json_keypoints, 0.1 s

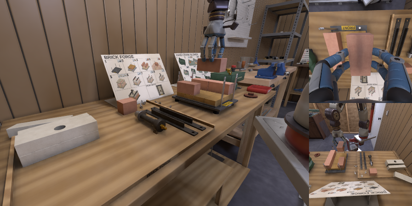R 468 -441 1067, 0 0 -100, 50 86 0, 50, tips 18 -33 146, 18 33 146, -18 33 147, -18 -34 146. Base. Camera 501 288 1096, 30 -89 -34, -95 -32 -1
{"arm": {"points": [468.5, -440.8, 1187.0, 450.6, -471.6, 1067.2, 486.1, -411.0, 1066.9], "thumb": [18.4, -33.2, 146.3], "index": [18.4, 33.0, 146.4], "middle": [-18.4, 32.6, 146.6], "ring": [-18.4, -33.6, 146.2]}, "base": [0.0, 0.0, 0.000]}

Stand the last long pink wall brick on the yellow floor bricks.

{"arm": {"points": [467.7, -441.2, 1169.0, 454.1, -465.5, 1049.0, 481.8, -417.6, 1049.0], "thumb": [18.4, -5.2, 136.4], "index": [18.4, -9.9, 128.2], "middle": [-18.4, -10.3, 128.4], "ring": [-18.4, 8.3, 129.2]}}
